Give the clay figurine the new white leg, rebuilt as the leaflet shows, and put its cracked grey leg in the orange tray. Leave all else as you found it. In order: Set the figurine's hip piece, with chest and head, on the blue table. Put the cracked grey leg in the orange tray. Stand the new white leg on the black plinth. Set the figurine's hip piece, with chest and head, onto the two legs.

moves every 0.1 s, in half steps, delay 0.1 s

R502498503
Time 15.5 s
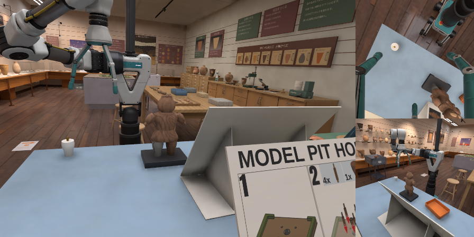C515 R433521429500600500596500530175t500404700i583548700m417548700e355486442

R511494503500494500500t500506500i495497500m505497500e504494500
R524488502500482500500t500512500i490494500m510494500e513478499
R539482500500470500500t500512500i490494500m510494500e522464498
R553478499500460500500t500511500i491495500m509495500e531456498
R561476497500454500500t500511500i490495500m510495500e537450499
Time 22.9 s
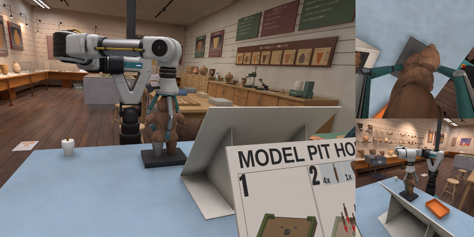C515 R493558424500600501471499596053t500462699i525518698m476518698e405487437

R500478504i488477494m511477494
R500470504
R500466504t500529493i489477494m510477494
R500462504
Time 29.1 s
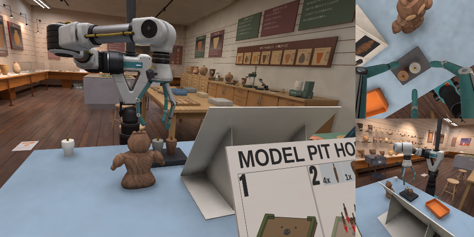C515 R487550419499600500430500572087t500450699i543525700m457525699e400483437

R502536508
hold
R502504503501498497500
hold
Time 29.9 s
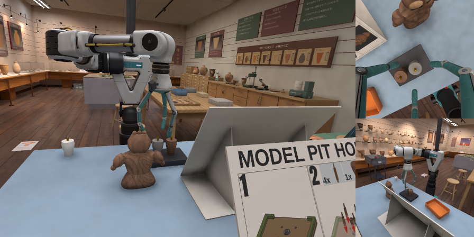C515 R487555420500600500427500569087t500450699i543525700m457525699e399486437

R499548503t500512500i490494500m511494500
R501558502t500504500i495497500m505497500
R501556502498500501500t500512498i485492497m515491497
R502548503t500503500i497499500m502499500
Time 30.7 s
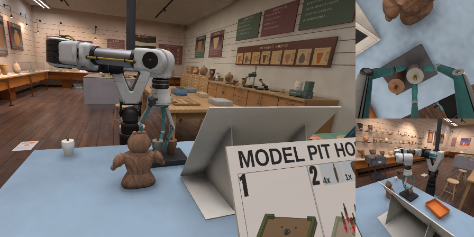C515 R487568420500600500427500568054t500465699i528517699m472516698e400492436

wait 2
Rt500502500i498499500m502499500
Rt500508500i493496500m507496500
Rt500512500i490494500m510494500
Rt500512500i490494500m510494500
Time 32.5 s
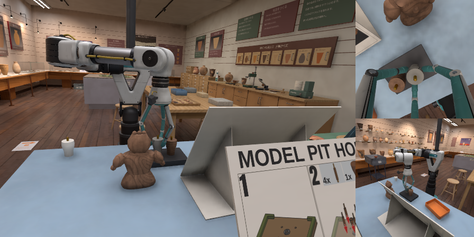C515 R487566420500600500427500568037t500476699i522513699m479512699e399492436

R502434503i488493496m510494497
R502422503t500510497i486491495m511493496
R502418503t500511497i485490495m513492496
R499416503t500512496m515492495
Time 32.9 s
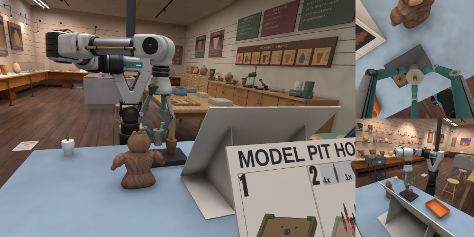C515 R487556420500600500427500569036t500476699i522513699m479512699e399488437

R499420503i485490495
R500432504t500511497m514492495
R502452503
R502472503
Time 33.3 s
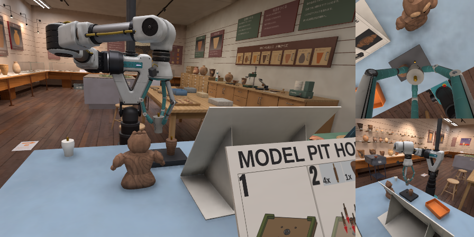C515 R487545420500600500427500569036t500476698i522513699m480512699e400482437

hold
hold
hold
hold
B500504504
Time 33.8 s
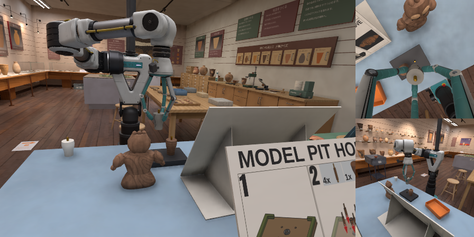C515 R487542420500600500427500569036t500476698i522513699m480512699e400480438

B502516517
B503533533
B504546545
B503549549
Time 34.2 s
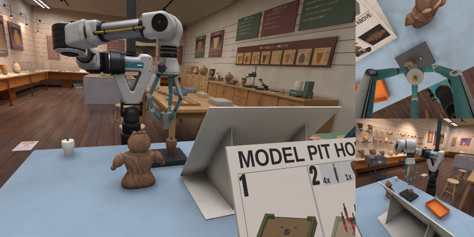C515 R503542425501600500423501564036t500476698i522513699m480512699e424480439

B503543544
B503529531
R482494492
Ri484489494
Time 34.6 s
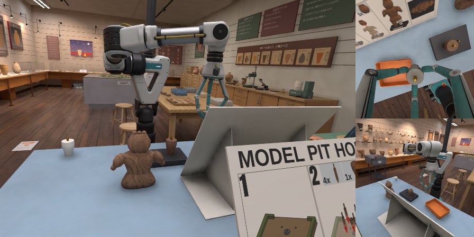C515 R537543440499600499416499555036t500476698i522513699m480512699e446480441

hold
hold
hold
hold
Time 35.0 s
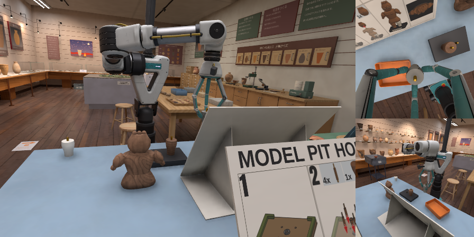C515 R532542437501600500416501555036t500476698i522513699m480512699e443480440

hold
hold
hold
hold
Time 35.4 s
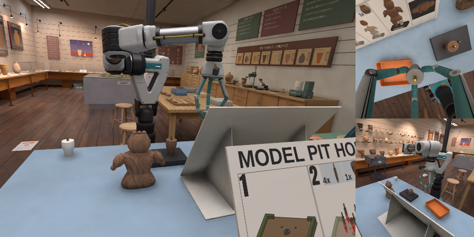C515 R534542439500600500416500555036t500476698i522513699m480511699e446480441

hold
hold
hold
R502498503
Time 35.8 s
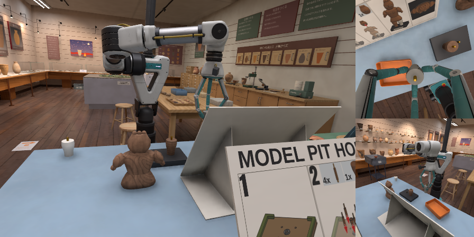C515 R534542438500600500416500555036t500476698i522513699m480511699e445480441

R512504509
R526512517
R547524528
R567536539
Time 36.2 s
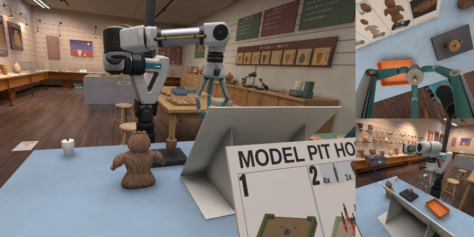C515 R536544439500600500416500555036t500476698i522513699m480511699e447480441

R585546550499500503500
R595554555
R593560555
R580562548
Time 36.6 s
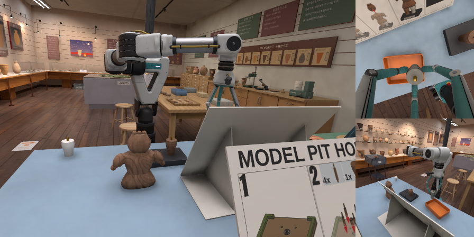C515 R549551446499600500416499555036t500476698i522513699m480511699e459483445

R555554535500500500500
R534544522
R516528511
hold
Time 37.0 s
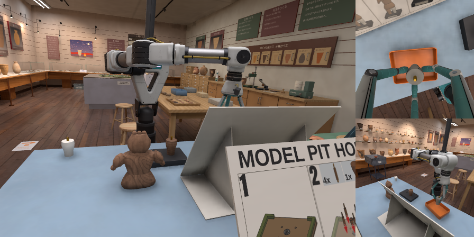C515 R558560451498600500416498555036t500476698i522513699m480511699e469488451

hold
R502500503
hold
hold
R499512503
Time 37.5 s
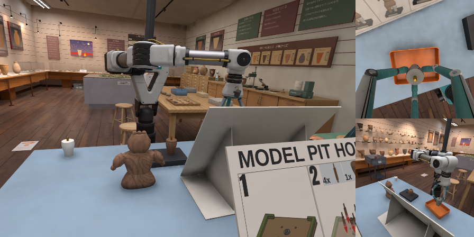C515 R558561451498600500416499555036t500476698i522513699m480511699e470490451

R498528504
R494546506i485488494
R494556506
R496550505
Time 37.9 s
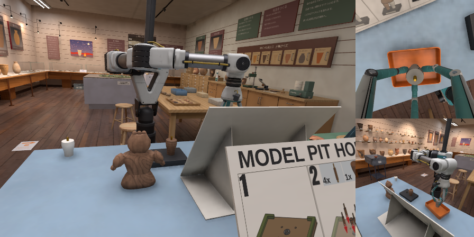C515 R558566451498600500416498555036t500476698i522512699m480511698e470491451

R498540504
R499524503
hold
hold
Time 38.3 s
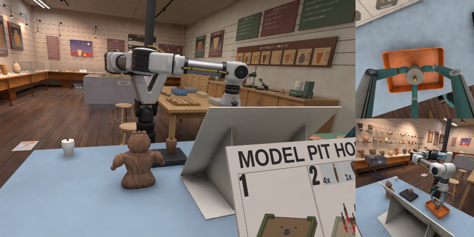C515 R557572452498600500416499555036t500476699i522512699m480511698e469495450

hold
Ri484489494m512492496
hold
Rt500508498i488492496m509494497
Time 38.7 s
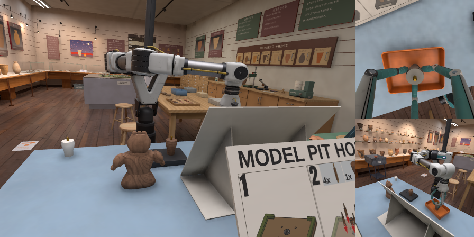C515 R557573452498600500416499555036t500476699i522512699m480511698e469496450

Rt500503499i496497499m503498499
Rt500499500i501500500m500501500
Rt500499500i501501500m499501500
Rt500498500i502501500m499501500
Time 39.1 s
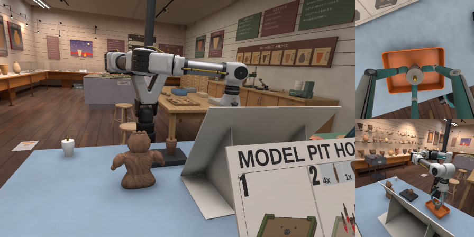C515 R557573452498600500416499555039t500474699i524513699m479512699e469496450

Rt500498500i502501500m498501500
Rt500494500i505503500m494503500
Rt500489500i509506500m489506500
Rt500490501m490506501
hold
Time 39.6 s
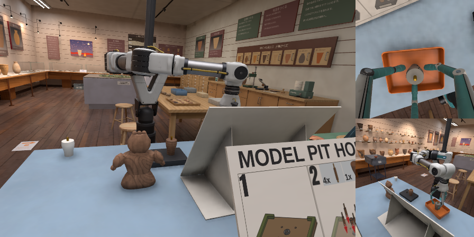C515 R557573452498600500416499555057t500465699i531517699m470517699e469496450

Ri502501501
Rt500499500
R499496503
R499482503
R499462503
R491432501
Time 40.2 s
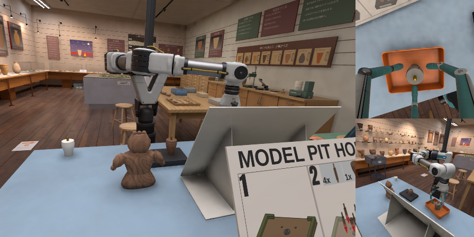C515 R557572452498600500416499555066t500460700i534520700m467519700e469495450

R478412499
R444410491500502500500
R409426484500504500500
R378450474
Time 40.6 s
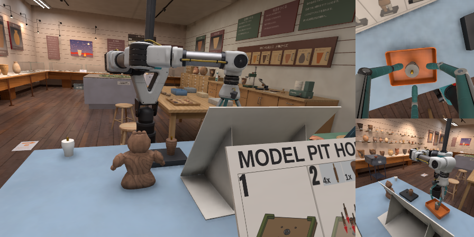C515 R554561451499600500416499555066t500460700i534520700m467519700e466489448

R360474471500504500500
R354488470500504500500
R351494472500506500500
R351496472
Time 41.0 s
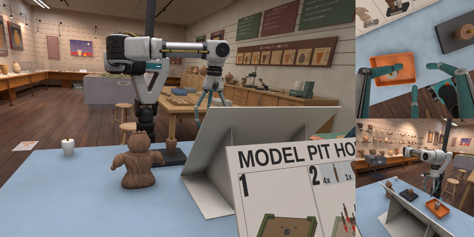C515 R534555447500600499418500557066t500460700i534520700m467519700e446486440

R351498472501506502500
R353498471e352502485
R353498471501504502500
R351498472501504502500
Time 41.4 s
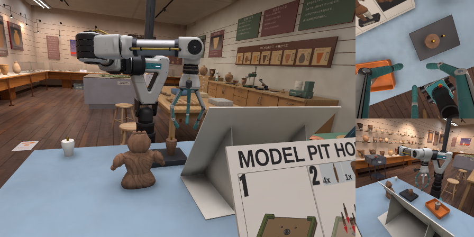C515 R511555442500600499419500559066t500460700i534520700m467519700e422487435

R351496472501506502500
R351496472
R352496469501506502500
R353498471
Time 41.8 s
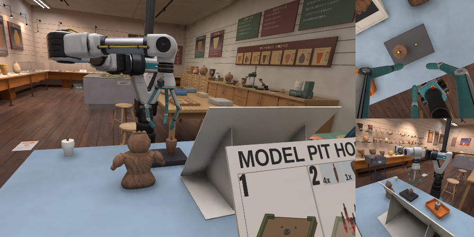C515 R487555437500600500421500561066t500460700i534520700m467519700e399488437

R351498472501504502500e359512548
R351498472501504502500e358510558
R351496472501506502500
R353496471
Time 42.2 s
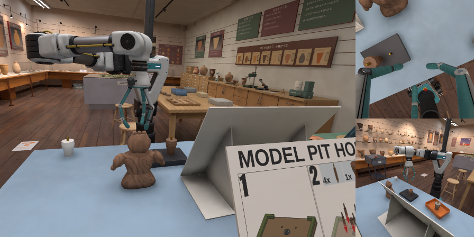C515 R464555433500600500422500563066t500460700i534520700m467519700e376489444

R353498471498504501500
R352498469498504501500
R350498470498506501500
R351496472
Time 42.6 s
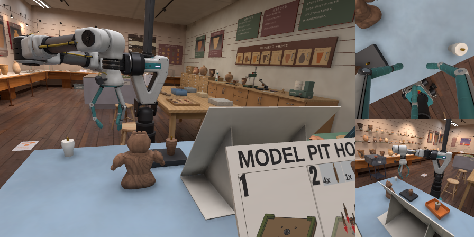C515 R440555428500600500424500565066t500460700i534520700m467519700e357492456

R354498472501506502500
R364504473
R379512476500504500500
R409522484
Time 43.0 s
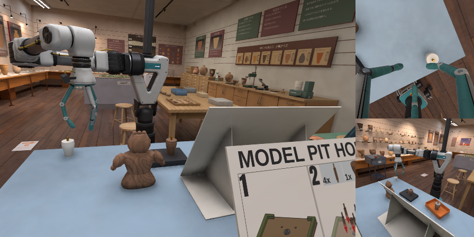C515 R417555423500600500426500567066t500460700i534520700m467519700e343495469

R441526491498502501500
R470522497
hold
hold
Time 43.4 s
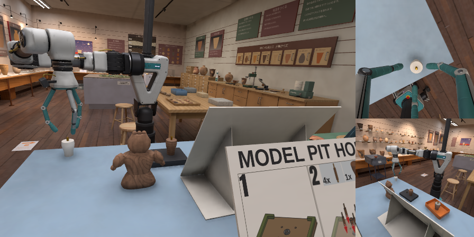C515 R405559421501600500427500568066t500460700i534520700m467519700e337497477

hold
hold
R502512503t500502500i498499500m501499500
R500528504t500505499i494497499m506497499
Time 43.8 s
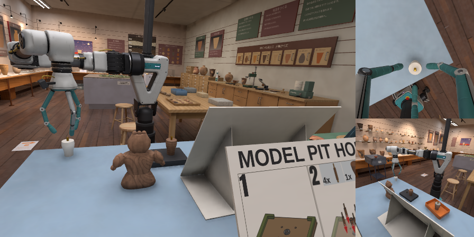C515 R405560421500600500427500568066t500460700i534520700m467519700e337497477

R500550504t500502500i498499500m501499500
R499564503
R499562503
R499552503m499501500
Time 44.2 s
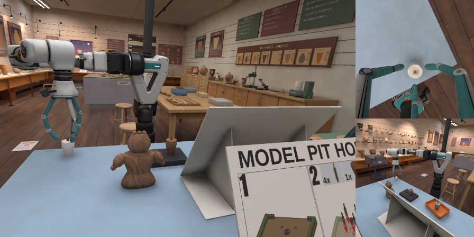C515 R405567421500600500427500568060t500463699i531518700m468518700e336498478

R502532503
R502516503
hold
hold
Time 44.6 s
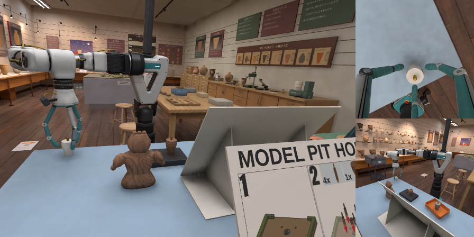C515 R405573421500600500427500568061t500463700i532518700m468519700e336499478

hold
Rt500503500i497498500m502499500
Rt500508500i492496500m507496500
Rt500512500i489494500m510494500
Rt500512500i489494500m510494500
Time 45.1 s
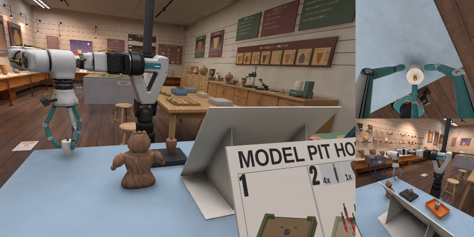C515 R405573421500600500427500568051t500468700i527516700m472516700e336499478

Rt500511500i495497500m510494500
Rt500499500i500499500m504497500
Rt500504498i493495497m504497498
Rt500509497i486491495m510494496
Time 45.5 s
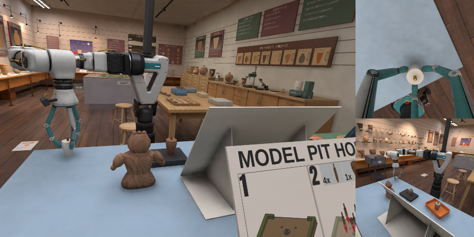C515 R405573421500600500427500568039t500474700i523513700m479512700e336499478

Rt500512497i485492495m511494496
Rm512494496
Ri487491496
hold
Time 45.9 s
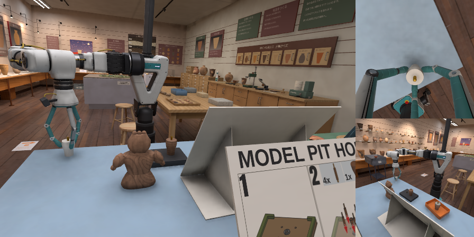C515 R405573421500600500427500568036t500476699i521513699m479512699e336499478

hold
R499490503
R499482503
R501474502
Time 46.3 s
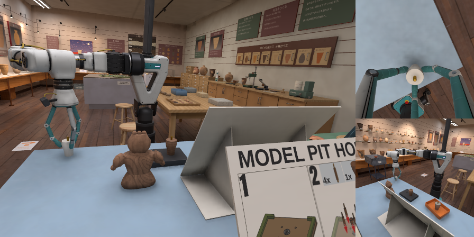C515 R405573421500600500427500568036t500476699i521513700m479512699e336499478

R502468503
R502462503
R502462503t500512497i485490495m513493496
R500470504t500513496i483488494m515492495
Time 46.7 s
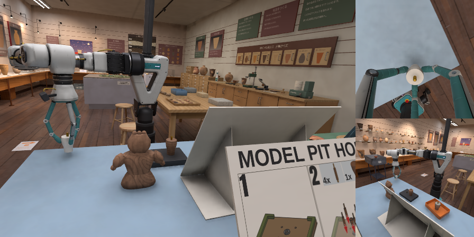C515 R405568421500600500427500568036t500476699i521513700m479512699e336498478

Rt500514496i482487494m517491495
hold
hold
R501496502
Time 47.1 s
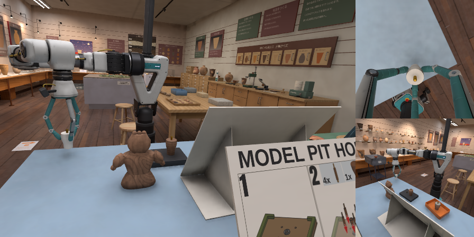C515 R405566421500600500427500568035t500476699i521513700m480512699e336498478

hold
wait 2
R518494503
R536492502
R567490503
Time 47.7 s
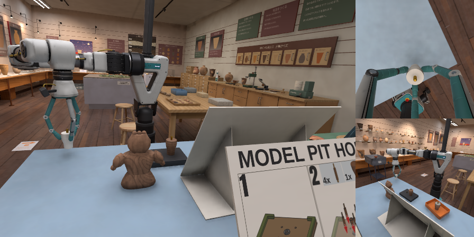C515 R406566421500600500427500568035t500476699i521513700m480512699e336498478

R594488502e549488437
R618486503e567480421
R636482503e581480413
R644480504e592482411
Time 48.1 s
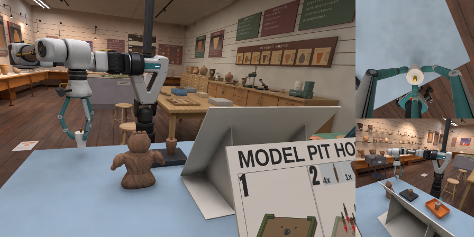C515 R420564421500600500427500568035t500476699i521513700m480512699e343497469

R648480503502500499500e602484412
R649480505e611482416
R651482504i481488493m516490494
R651482504
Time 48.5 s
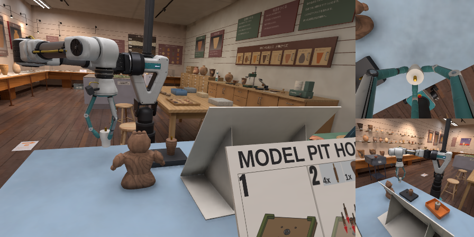C515 R443562420500600501427499568035t500476699i521513700m480512699e358493454

R651482504
R649482505
R649482505
R638490505
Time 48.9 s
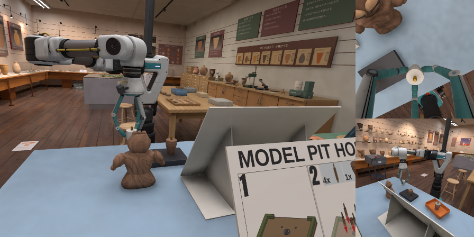C515 R466559420500600501427499568035t500476699i521513699m480512699e378491443

R623498504e610494470
R591512505e579500481
R559520502
R530518503
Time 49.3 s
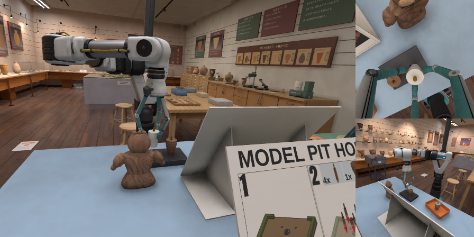C515 R485560420500600501427499568035t500476699i521513699m480512699e398490437

hold
R504502502
hold
R501498502
hold
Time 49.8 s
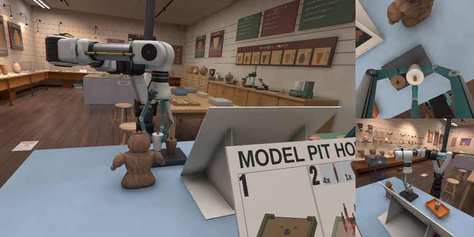C515 R487562420500600501427500568035t500476699i521513699m480512699e399491436

hold
R502500503
R500504504
R500506504
R500508504
R502510503
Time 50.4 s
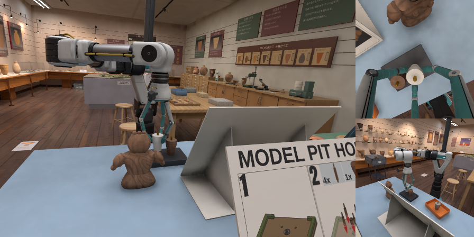C515 R487563420500600501427500568035t500476699i521513699m480512699e399491436

R502510503
R502512503
R499510503
R499510503
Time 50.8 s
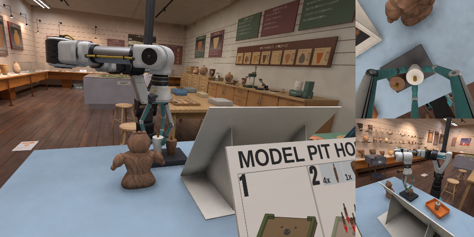C515 R487565420500600501427500568035t500476699i521513699m480512699e399492436

R499510503
R501510502
R502510503
hold
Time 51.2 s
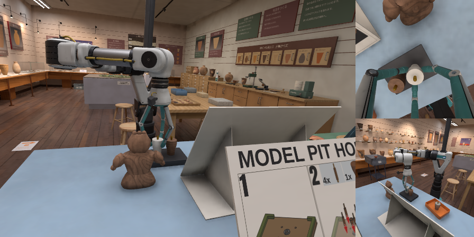C515 R487567420500600501427500568035t500476699i521513699m480512699e399493436

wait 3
R499498503t500507498i491494497m508495497
Rt500499500i500500501m500500501
Ri501500500m499500500
R501498502t500499500i501501500m499501500
Rt500498500i502501499m499501499
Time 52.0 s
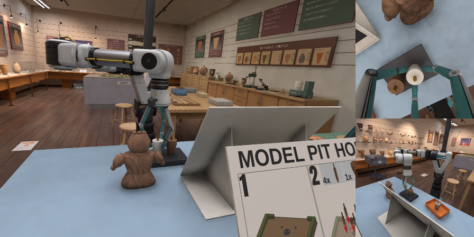C515 R487568420500600500427500568039t500474699i523514700m478513700e399494436

Rt500498500i502501500m498501500
Rt500492500i507504500m493504500
Rt500487500i511506500m488507500
Rt500483500i515508500m485509500
